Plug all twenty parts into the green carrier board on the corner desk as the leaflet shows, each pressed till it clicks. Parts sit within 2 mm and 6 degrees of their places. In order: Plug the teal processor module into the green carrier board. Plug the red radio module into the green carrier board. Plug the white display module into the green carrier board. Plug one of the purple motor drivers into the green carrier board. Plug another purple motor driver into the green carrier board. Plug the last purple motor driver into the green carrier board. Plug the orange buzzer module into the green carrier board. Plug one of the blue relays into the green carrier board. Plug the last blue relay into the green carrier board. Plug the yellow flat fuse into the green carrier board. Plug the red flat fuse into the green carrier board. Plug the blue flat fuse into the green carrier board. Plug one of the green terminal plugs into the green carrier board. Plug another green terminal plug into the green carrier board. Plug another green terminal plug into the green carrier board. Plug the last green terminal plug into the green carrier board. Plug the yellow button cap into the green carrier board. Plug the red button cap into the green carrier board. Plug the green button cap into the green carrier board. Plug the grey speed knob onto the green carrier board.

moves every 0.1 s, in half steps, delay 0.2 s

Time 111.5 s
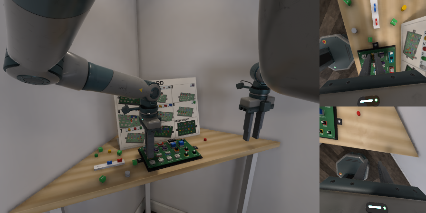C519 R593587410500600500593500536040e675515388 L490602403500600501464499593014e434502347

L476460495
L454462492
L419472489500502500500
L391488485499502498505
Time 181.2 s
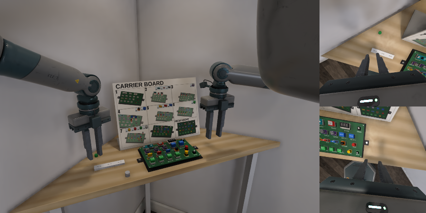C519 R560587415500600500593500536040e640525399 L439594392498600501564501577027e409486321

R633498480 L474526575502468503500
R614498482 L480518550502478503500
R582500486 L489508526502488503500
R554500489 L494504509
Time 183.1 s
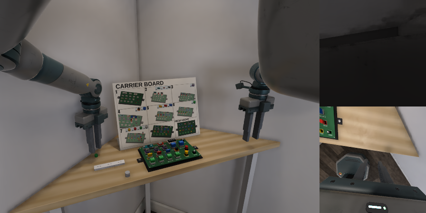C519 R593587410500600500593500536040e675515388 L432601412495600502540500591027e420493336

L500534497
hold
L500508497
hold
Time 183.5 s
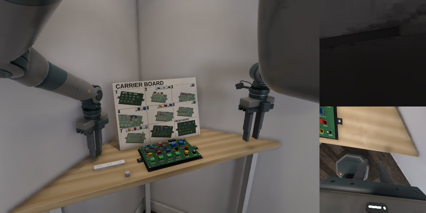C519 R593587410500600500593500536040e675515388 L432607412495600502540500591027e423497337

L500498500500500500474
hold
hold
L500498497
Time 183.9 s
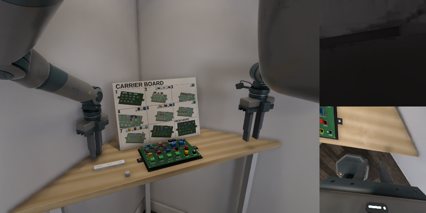C519 R593587410500600500593500536040e675515388 L432608412495600502541500591013e423497337

hold
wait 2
L506482498
L514462499
L537436500
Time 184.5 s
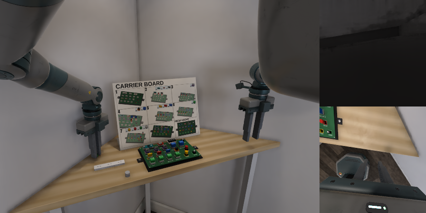C519 R593587410500600500593500536040e675515388 L432608412495600502541500591013e423497338

L565422496
L602434496
L629456495
L653480497
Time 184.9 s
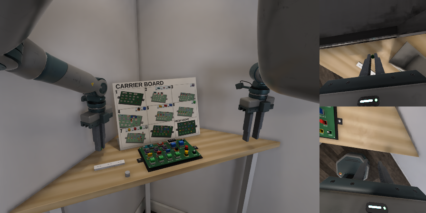C519 R593587410500600500593500536040e675515388 L439598412495600503541500591013e421493337

L663492497
L668498496
L669498495
L670498497e579518565
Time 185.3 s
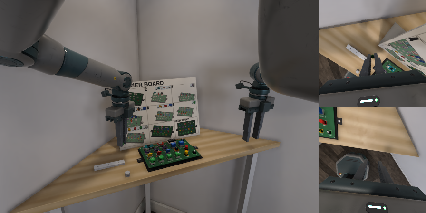C519 R593587410500600500593500536040e675515388 L464594412495600502541500591013e425492343

L669498498
L669498498
L668498496
L666498495
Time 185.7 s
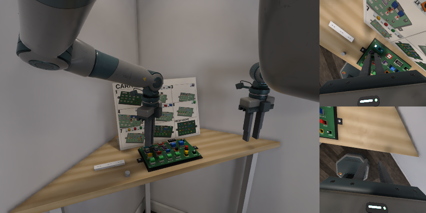C519 R593587410500600500593500536040e675515388 L492594412495600502540500591013e438495354

L662498496
L648504496
L628510497
R498498497 L593516497
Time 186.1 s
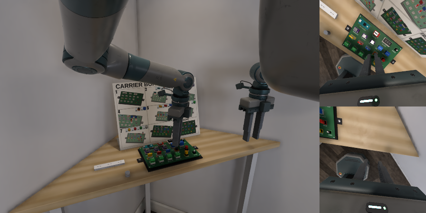C519 R593588410500600500593500536040e675515388 L520595412495600502540501591013e455499364

L560518497
L530514497
hold
L503500498502500499500
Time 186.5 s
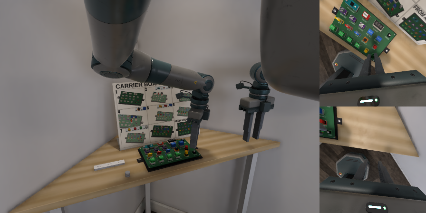C519 R593588410500600500593500536040e674515388 L536597412495600502541501591013e470503369

hold
hold
hold
hold
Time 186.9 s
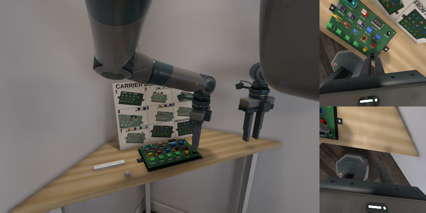C519 R593588410500600500593500536040e674515388 L537598412495600502541500591013e471504369

hold
L495498496
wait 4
L499504498
L499510498
L500516497
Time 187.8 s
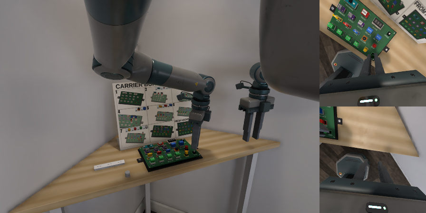C519 R593588410500600500593500536040e674515388 L537598412495600502541500591013e471504369

L500516497
L499514496
L499512496
L498508497
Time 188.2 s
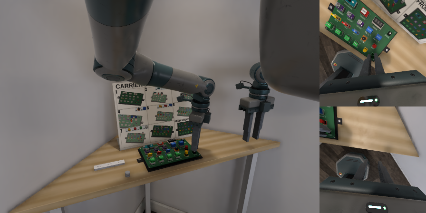C519 R593588410500600500593500536040e674515388 L537600412495600502541500591013e471505368

hold
hold
hold
L499504496
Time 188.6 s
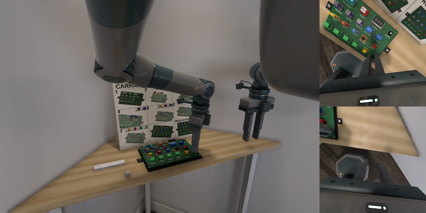C519 R593588410500600500593500536040e674515388 L537602412495600503541500591013e472506368

L498506494
L498510494
L498514494
hold
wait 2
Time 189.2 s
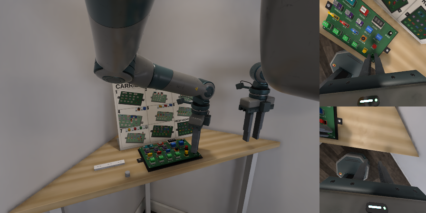C519 R593587410500600500593500536040e674515388 L537602412495600503541499591013e472506368

L498504494
L499498496498500501510
L499496496498500501508
L499490498
L499476498
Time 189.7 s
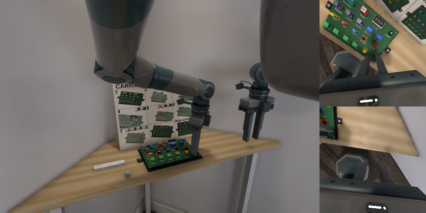C519 R593588410500600500593500536040e674515388 L536603412495600502541500591023e472506368

L494464495
L479458488
L459462478499500498509
L426476465
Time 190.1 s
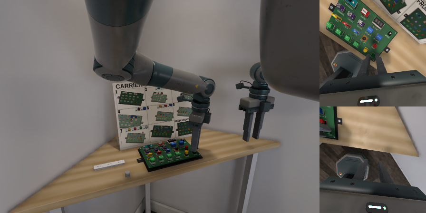C519 R593587410500600500593500536040e674515388 L536599412495600502541500591021e471505368

L399488453498500497500
L373496441
L355498434498500497500
L346498428498500497500
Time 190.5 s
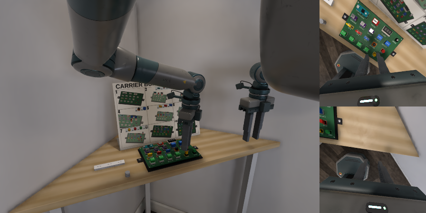C519 R593588410500600500593500536040e674515388 L524595406496600502541500591030e459501365

L343498428
L345498427498500497500
L349500429498500497500
L362510436498500497500
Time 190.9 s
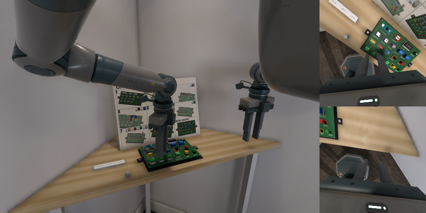C519 R593587410500600500593500536040e674515388 L498595395498600501541500591030e437498351

L381520445
L413526458499500498500
L441526472
L471518484
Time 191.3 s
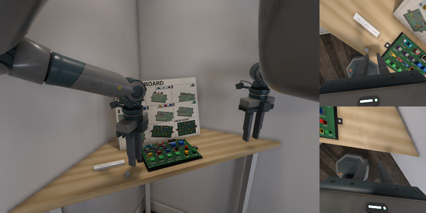C519 R593587410500600500593500536040e675515388 L476597384500600501541500591030e420495334

hold
hold
hold
hold
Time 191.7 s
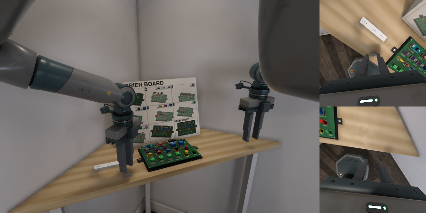C519 R593587410500600500593500536040e675515388 L470600382500600500541500591030e416495328

hold
hold
L502498499
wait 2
L500500500
L500506500
L502520499
L502534499
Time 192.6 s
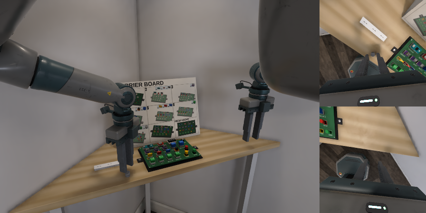C519 R593587410500600500593500536040e674515388 L470600382500600500541500591030e416495328

L502536499
L502530499
L500520497
Le505502506
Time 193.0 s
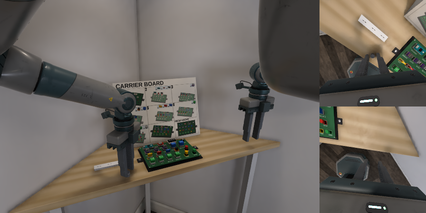C519 R593587410500600500593500536040e674515388 L471606382500600500541500591030e418498329

hold
L499498498500500500470
hold
hold
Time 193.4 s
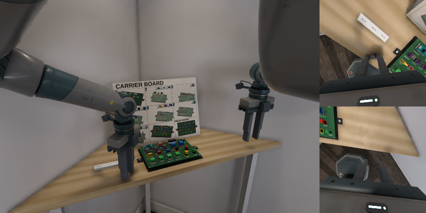C519 R593588410500600500593500536040e675515388 L471608382500600500541500591030e418499329

hold
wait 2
L504482502
L512462509
L528436527
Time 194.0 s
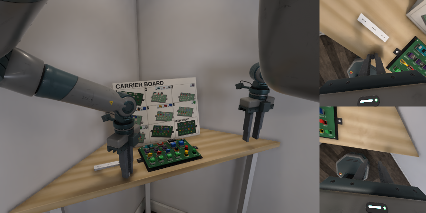C519 R593587410500600500593500536040e675515388 L471608382500600500541500591017e418498330

L548424544
L576434571
L597458589
L615480606
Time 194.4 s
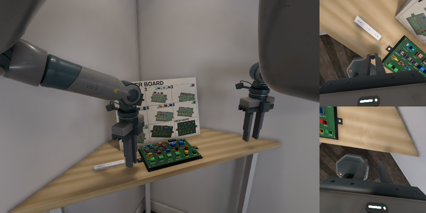C519 R592587410500600500593500536040e675515388 L476598387500600500541500591017e419495333

L621492614
L625496616
L625496616
L625496616
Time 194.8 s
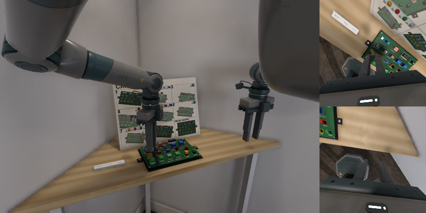C519 R593588410500600500593500536040e674515388 L494594405500600499541501591017e433496350

L621498614
L611504604
L595510589
L568516564
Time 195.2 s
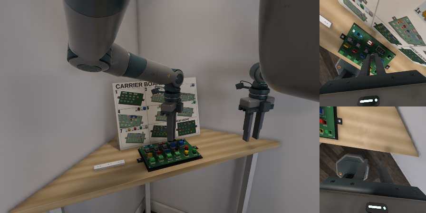C519 R593588410500600500593500536040e674515388 L515594425500600499541501591017e457498365

L544518542
L520514520
L506506508
hold
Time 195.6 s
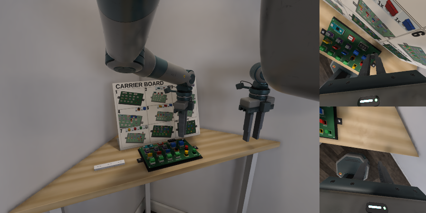C519 R593588410500600500593500536040e674515388 L527597436500600499541501591017e477500372

hold
hold
L500506497
L499514496
L499518496
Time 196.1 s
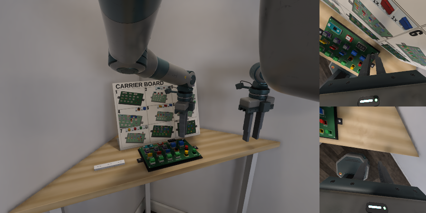C519 R593588410500600500593500536040e674515388 L527598437500600500541500591017e479501373

L498516497
L497510500
L496504501
L496502498
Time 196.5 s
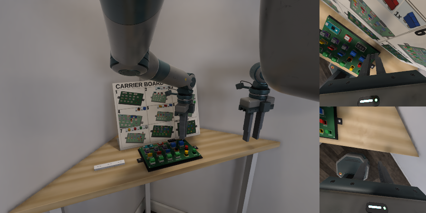C519 R593588410500600500593500536040e674515388 L527600437500600500541500591017e481502372

L495502496
L498502494
L501502492
R499498498 L504500495
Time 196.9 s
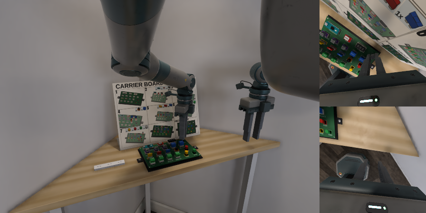C519 R593588410500600500593500536040e674515388 L527601437500600500541500591017e481502372

L504498499
L503498500
L498498501
L499500498
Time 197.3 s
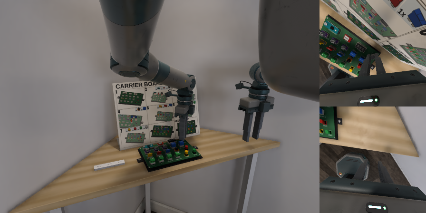C519 R593588410500600500593500536040e674515388 L527601437499600500541500591017e481503372

L499502496
hold
hold
hold
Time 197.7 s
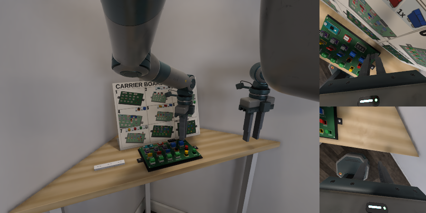C519 R593588410500600500593500536040e674515388 L527602437500600500541500591017e481503372

L499502496
L499506496
L499508496
L498512494
L498514494
L500516493
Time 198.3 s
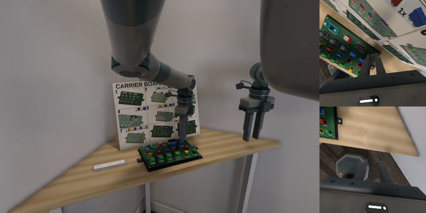C519 R593587410500600500593500536040e674515388 L527602437499600500541500591017e481503372

L500518493
hold
hold
hold
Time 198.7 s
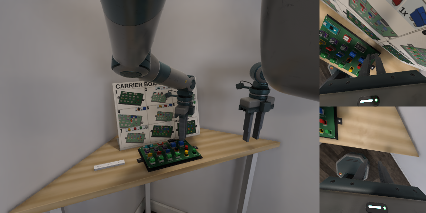C519 R593588410500600500593500536040e674515388 L527602437499600501541500591017e481503372

L499504496
L499496496500500500510
L500494497500500500508
hold
hold
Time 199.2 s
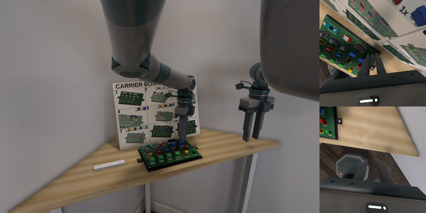C519 R593588410500600500593500536040e674515388 L527603437499600500541500591027e481503372

L498492497
L498480497
L496462495
L490432493500502500500
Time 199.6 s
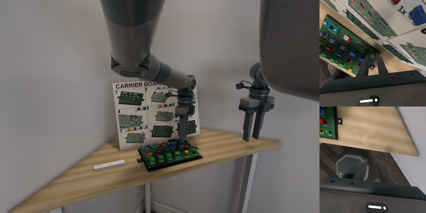C519 R593587410500600500593500536040e674515388 L527602437499600501541500591025e481503372

L478410484500504500500
L456404471499510498500
L432414453499516498512
L405442437497522500500
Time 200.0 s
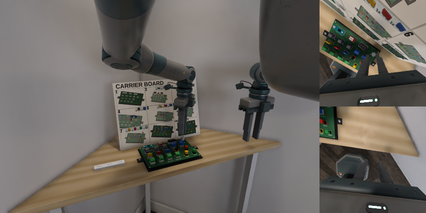C519 R593588410500600500593500536040e674515388 L525591436499600501542499591025e475498373

L383468425498526501513
L371490415497530500500
L365496411499530498512
L365500411499530498500
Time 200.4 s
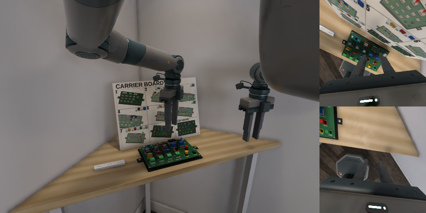C519 R593588410500600500593500536040e674515388 L510581426499600501553500585049e456490368

L365500411498530501500
L365500411498530501500
L365500411497530500500e400472407
L364498412497530500500
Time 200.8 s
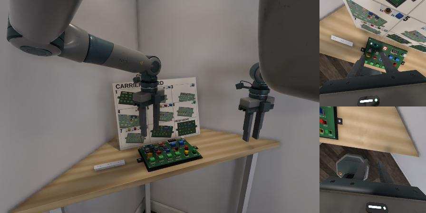C519 R593588410500600500593500536040e675515388 L488581411500600501567499574061e434487354

L365498414497530500500
L367498413498530501500
L367500413500530500500
L367500413500530500500
